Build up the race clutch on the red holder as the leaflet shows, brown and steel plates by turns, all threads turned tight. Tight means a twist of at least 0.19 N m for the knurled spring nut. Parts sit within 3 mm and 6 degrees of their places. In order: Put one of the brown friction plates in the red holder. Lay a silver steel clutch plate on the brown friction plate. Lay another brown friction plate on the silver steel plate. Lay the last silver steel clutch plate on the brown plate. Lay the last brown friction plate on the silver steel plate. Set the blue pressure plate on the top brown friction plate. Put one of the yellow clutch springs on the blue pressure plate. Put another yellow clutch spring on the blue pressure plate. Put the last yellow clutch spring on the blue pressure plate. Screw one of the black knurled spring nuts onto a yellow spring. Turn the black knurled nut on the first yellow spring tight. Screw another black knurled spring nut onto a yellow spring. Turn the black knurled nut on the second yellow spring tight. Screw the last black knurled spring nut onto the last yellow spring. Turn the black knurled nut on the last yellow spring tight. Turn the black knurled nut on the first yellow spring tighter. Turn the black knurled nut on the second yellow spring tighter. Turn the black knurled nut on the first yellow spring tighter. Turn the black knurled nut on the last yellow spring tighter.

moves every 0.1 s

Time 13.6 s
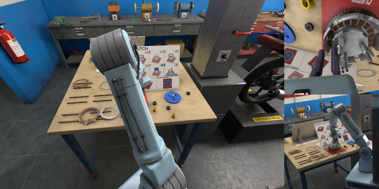C541 R490632401516599507413517454019e478534331 E460542

R494468491501508501500
R489469483501515502500
R483483473502524504500
R477502465503533505500
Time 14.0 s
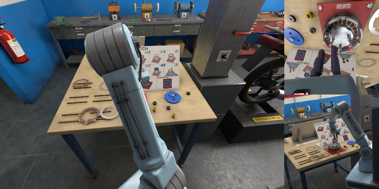C541 R485620394514599506404515475019e479529321 E460542

R470514463503539506500
R466518466503542506500
R463520471502543506500e473506483
R461520476501543506500e468510486
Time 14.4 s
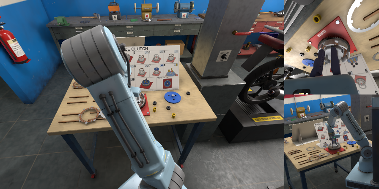C541 R471627379508600503407506536019e471529311 E460542

R460519481500542505500
R461519485500541505500
R465516490500535504500
R471513493499528503500
